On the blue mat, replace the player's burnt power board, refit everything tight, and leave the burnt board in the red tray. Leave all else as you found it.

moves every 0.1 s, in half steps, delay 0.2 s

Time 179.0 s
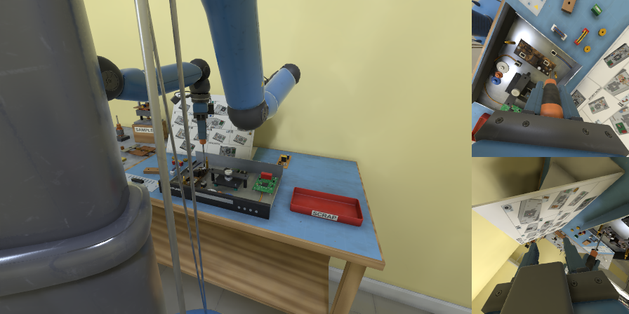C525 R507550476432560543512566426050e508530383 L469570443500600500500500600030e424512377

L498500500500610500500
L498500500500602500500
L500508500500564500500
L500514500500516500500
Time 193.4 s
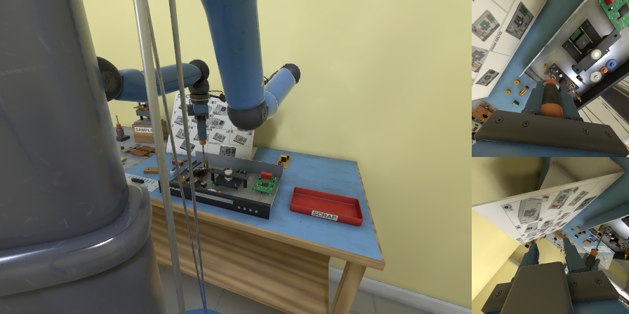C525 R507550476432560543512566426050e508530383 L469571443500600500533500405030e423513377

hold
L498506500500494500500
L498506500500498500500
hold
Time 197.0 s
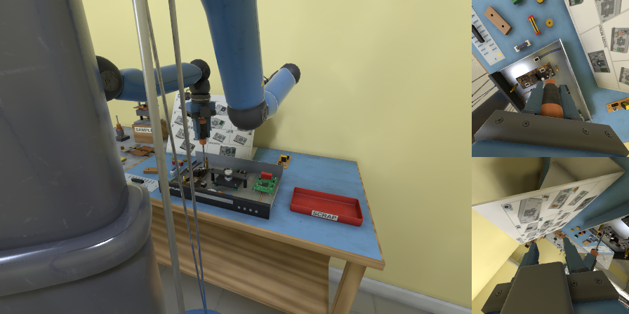C525 R507550475432560543512566426050e508530383 L469571443500600500578500563030e424512377

L500506502500388500500
L500506502502388500500
L498506502502388500500
L498506502502388500500
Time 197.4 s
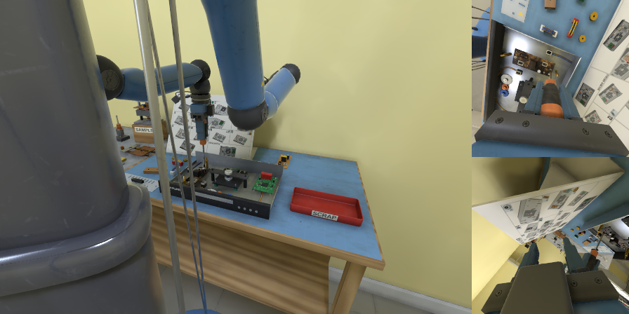C525 R507550476432560543512566426050e508530383 L470571443500600499506501600030e424512378

L498506502502388500500
L498506502502388500500
L498506502502388500500
L498506502502388500500
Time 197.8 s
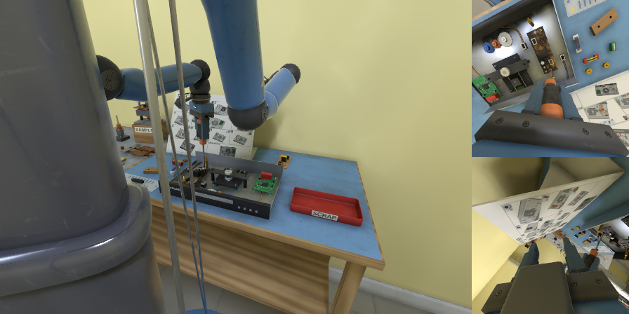C525 R507550476432560543512566426050e508530383 L469571443500600500423500564030e424512378

L498506502502388500500
L496506501500388500500
L496506501500388500500
L498506500502388502500
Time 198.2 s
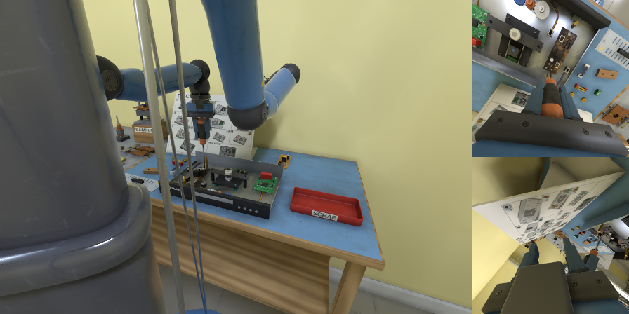C525 R507550476432560543512566426050e508530383 L469571443500600500400500497030e424512378

L498506500502388502500
L496506499500388502500
L496506499500388500500
L496506499500388502500
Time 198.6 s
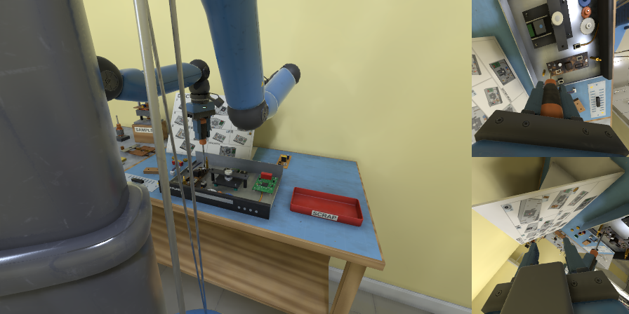C525 R507550476432560543512566426050e508530383 L469571443500600500435500424030e424512378

L498506498500388502500
L498506498500388502500
L498506498500388502500
L498506498500396502500
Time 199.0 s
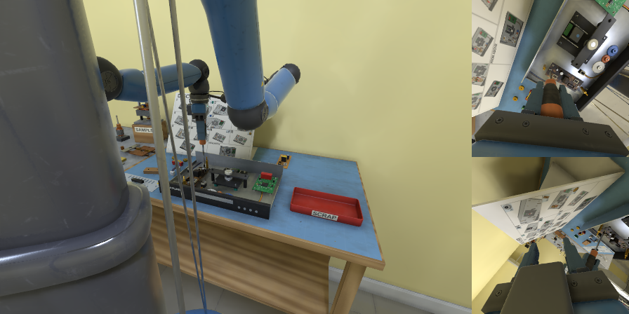C525 R507550476432560543512566426050e508530383 L469571443501600500512500401030e423513377

L498506498500434500500
hold
hold
L500508500500498502500
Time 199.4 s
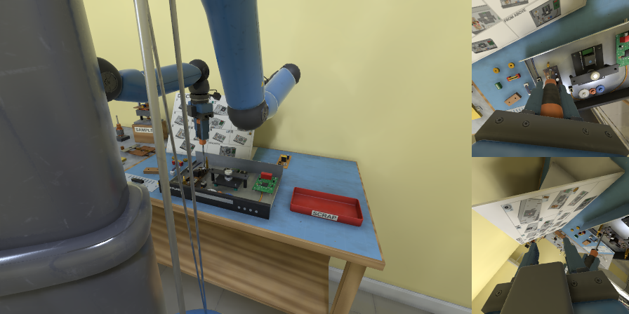C525 R507550476432560543512566426050e508530383 L469571443501600500566500425030e423513377

hold
hold
L498498500
L498492500500508500500
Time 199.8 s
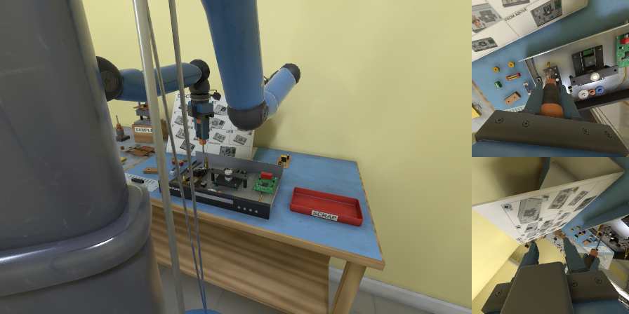C525 R507550475432560543512566426050e508530383 L469571443500600500566500425030e424513377

L498490500500546500500
L498494500500586500500
L498498500500606500500
L500498500500610500500
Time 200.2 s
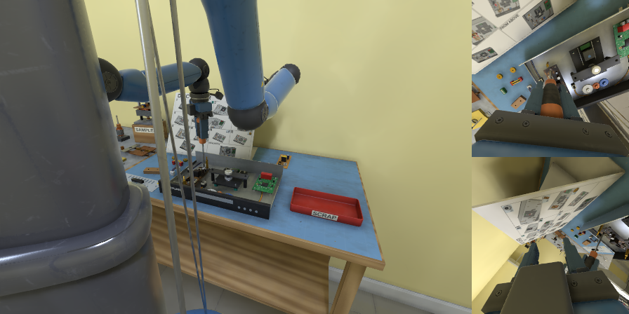C525 R507550476432560543512566426050e508530383 L469570443500600500538500407030e423513377

L502498500500610500500
L502498500500610500500
L500500502500610500500
L500500502500610500500
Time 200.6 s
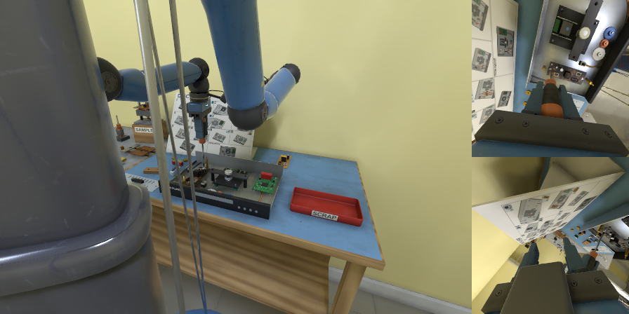C525 R507550476432560543512566426050e508530383 L469570443500600500457500410030e423513377

L500498500500610500500
L500498498500610500500
L500498498500608500500
L502500500500610500500
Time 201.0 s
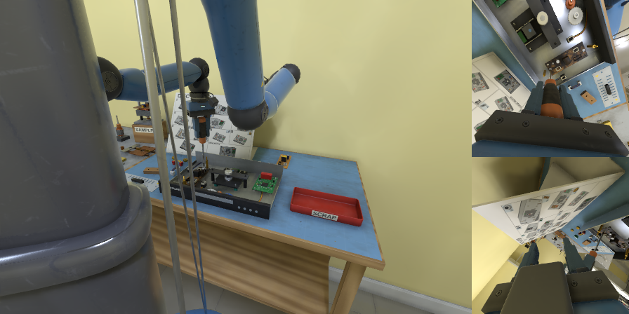C525 R507550476432560543512566426050e508530383 L469570443500600500408500461030e423513378

L502500500500610500500
L500498500500610500500
L500498498502610500500
L500500498502610500500
